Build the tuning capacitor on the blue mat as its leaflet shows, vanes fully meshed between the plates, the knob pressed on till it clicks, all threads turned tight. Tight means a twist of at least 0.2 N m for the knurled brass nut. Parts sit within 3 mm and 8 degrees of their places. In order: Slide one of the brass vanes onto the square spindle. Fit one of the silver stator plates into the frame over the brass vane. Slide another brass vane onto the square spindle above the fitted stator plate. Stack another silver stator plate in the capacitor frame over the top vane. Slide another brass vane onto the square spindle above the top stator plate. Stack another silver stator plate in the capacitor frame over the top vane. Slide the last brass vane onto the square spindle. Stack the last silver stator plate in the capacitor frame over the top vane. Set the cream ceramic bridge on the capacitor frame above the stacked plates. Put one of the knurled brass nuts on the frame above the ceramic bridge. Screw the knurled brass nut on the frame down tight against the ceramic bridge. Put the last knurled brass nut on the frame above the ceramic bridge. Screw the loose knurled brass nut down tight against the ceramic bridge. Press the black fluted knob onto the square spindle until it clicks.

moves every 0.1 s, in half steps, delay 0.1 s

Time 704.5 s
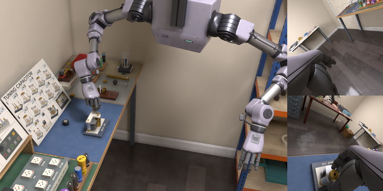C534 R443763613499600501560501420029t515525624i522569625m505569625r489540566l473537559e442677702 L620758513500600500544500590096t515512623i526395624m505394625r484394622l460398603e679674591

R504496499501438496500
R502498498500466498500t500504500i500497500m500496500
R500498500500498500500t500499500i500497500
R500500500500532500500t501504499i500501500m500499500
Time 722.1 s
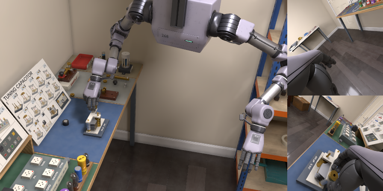C534 R443763612499600501480501402030t515524624i522569625m505569625r489540566l473538559e472696711 L620758513500600500544500590096t515512623i526395624m505394625r484394622l460398603e679674591

R498500500498400498500
R498500502500404498500
R498500502500404498500
R500498498500408498500t500502500i500498500m500497500
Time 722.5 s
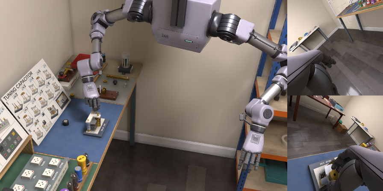C534 R443763613499600500548501412030t515524624i522569625m505569625r489540566l473538559e444678705 L620758513500600500544500590096t515512623i526395624m505394625r484394622l460398603e679674591

R502496498500420498500t500504500i500496500m500495500
R502496498501442496500
Rt500503500i500497500
R500500500500506498500t500501500i500501500
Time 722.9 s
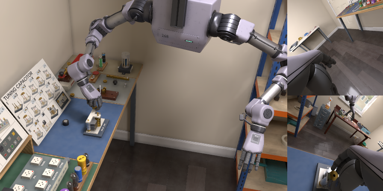C534 R443763612500600500584500446023t515527624i522565625m505564625r489540566l473538559e443686696 L620758513500600500544500590096t515512623i526395624m505394625r484394622l460398603e679674591

R500500500500538500500t500505499i500499500m500498499r500500498l500500499
R500500502502564500500t500510497i500497499m500496498r500500497l500500497
R500502502502582500500t501513497i500495499m500495498
R502502500500594500500i500495499m500495498r500500497
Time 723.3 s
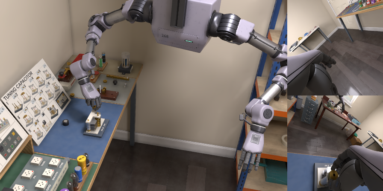C534 R443763612500600501563501422020t515529623i522565625m505563625r489540564l473538557e441681699 L620758513500600500544500590096t515512623i526395624m505394625r484394622l460398603e679674591

R504500499498596500500t502511497i499493498m500493498r500500497l500500498
R504498499498596502500l500500498
R502500498498600502500t502512497m500493498r500500497l500500498
R502500498500610502500l500501498
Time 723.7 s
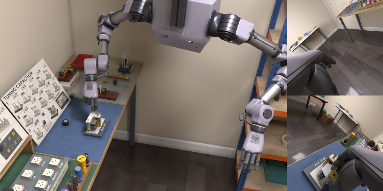C534 R443763612500600501502501400019t515530624i522564625m505563625r489540561l473538555e453683709 L620758513500600500544500590096t515512623i526395624m505394625r484394622l460398603e679674591

R500500498500618502500
R500500498500620502500r500501497l500501498
R500500498500620502500
R500500498502620500500
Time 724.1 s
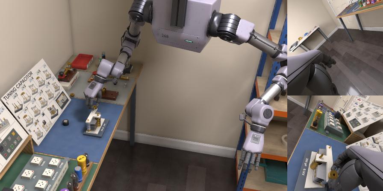C534 R443763612501600499421500438019t515530624i522564625m505562625r488541557l473539552e498711701 L620758513500600500544500590096t515512623i526395624m505394625r484394622l460398603e679674591

R500500498502618500500r500501499l500501499
R498500498502618500500
R500500498502620500500
R498500498502618500500t502511497i500495499r500501500l500501499
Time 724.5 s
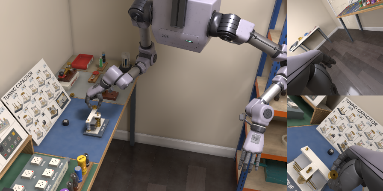C534 R443763612501600499400501507019t515530624i522564625m505562625r488542556l472540551e513721681 L620758513500600500544500590096t515512623i526395624m505394625r484394622l460398603e679674591

R498500498502606500500t501506499i500497500m500497499
R500500498502584500500t501500500i500501500m500499500r500499500l500499500
R500500500502556500500t500499500m500501500r500499500l500499501
hold
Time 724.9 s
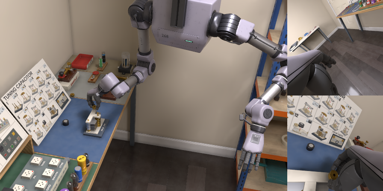C534 R443763612500600499426500567021t515528624i522565625m505563625r488542556l472540551e511726661 L620758513500600500544500590096t515512623i526395624m505394625r484394622l460398603e679674591

R500500498502508498500t500499500i500501500m500501500
Ri500502500m500501500
Rt501497500i500504500m500503500
Ri500503500m500503500
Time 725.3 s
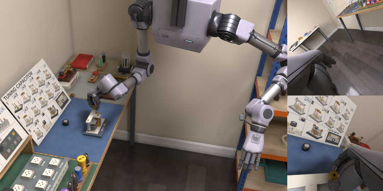C534 R443763612500600500431500572024t515527624i522566625m505565625r488542556l472539552e509726658 L620758513500600500544500590096t515512623i526395624m505394625r484394622l460398603e679674591

Rt500498500i500501500
R500500500500498500500m500503500r500499504l500499503
R500498500500494500500r500499505l500499505
R502498500500480500500i500501500r500498506l500498505
R502500500500456500500r500499506l500499504
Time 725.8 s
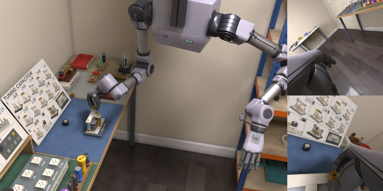C534 R443763612500600500430500571029t515525624i522568625m505569625r488541559l473539554e509726658 L620758513500600500544500590096t515512623i526395624m505394625r484394622l460398603e679674591

R502502500500428500500l500499503
R502500500498404500500r500500503
R500500502498388500500
R500498502498384502500l500500501
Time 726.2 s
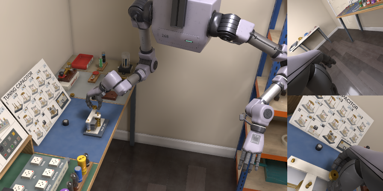C534 R443763612501600501405501532030t515525624i522569625m505569625r489540565l473537559e515724669 L620758513500600500544500590096t515512623i526395624m505394625r484394622l460398603e679674591

R500498502498384502500
R502498500498382500500
R500498500498380500500
R500498500498382500500
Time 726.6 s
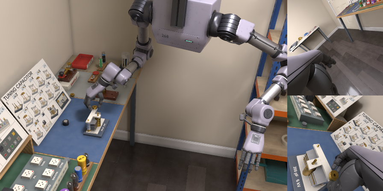C534 R443763612500600501412501452030t515525624i522569625m505569625r489540565l473537560e505715694 L620758513500600500544500590096t515512623i526395624m505394625r484394622l460398603e679674591

R500500500498382500500
R502500500498384498500
R500498502498390498500
R500498502498398498500
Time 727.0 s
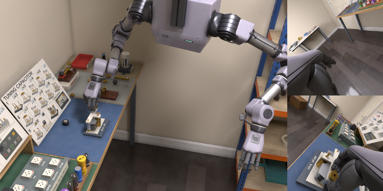C534 R443763612499600501477501403030t515525624i522569625m505569625r489540565l473537560e469694711 L620758513500600500544500590096t515512623i526395624m505394625r484394622l460398603e679674591

R498500500500406498500
R498502500500406498500
R498498500501406496500i500501500
R500496500501410496500t500503500i500498500m500496500
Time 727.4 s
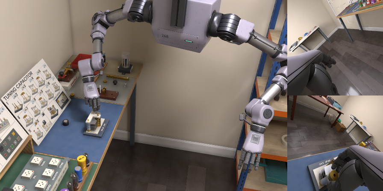C534 R443764612499600500545501411030t515525624i522569625m505569625r489540565l473537560e444678704 L620758513500600500544500590096t515512623i526395624m505394625r484394622l460398603e679674591

R502496498499424496500t500505500i500497500m500495500
R502498498500450498500m500495500
R500498500500482498500t500499500i500497500
R500500500502518500500t500502499i500501500
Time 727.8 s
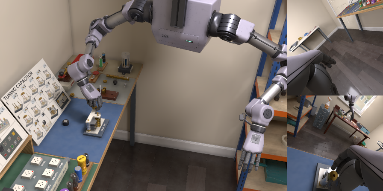C534 R443763612500600499583500445024t515527625i522567625m505565625r489540565l473537560e443687696 L620758513500600500544500590096t515512623i526395624m505394625r484394622l460398603e679674591

R500500500502548500500t501507498i500499500m500498499r500501499l500500499
R500502502502570500500t501512497i500497499m500496498r500500497l500500497
R500502500500586500500t501514497i500495499m500495498r500500497
R502500498498594500500m500494498r500500497
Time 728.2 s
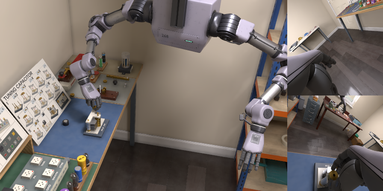C534 R443763612500600501565501424021t515529624i522566625m505564625r489540564l473537559e441680700 L620758513500600500544500590096t515512623i526395624m505394625r484394622l460398603e679674591

R504498499498598500500i500495499m500493498r500500497l500500498
R505498497498598500500t502512497l500500498
R503500497498604502500i500494499m500492497r500500497l500500498
R503500497500614502500t503513496m500493497r500501497l500500498
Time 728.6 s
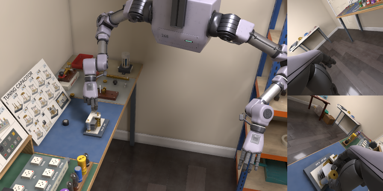C534 R443763612501600501505501400019t514530624i522565625m505563625r489540561l473537556e455684710 L620758513500600500544500590096t515512623i526395624m505394625r484394622l460398603e679674591

R503500497500618502500
R501500496500618502500i500496499r500501498l500501498
R500500498500618502500t502512497m500494498r500501498l500501498
R501500496502618502500
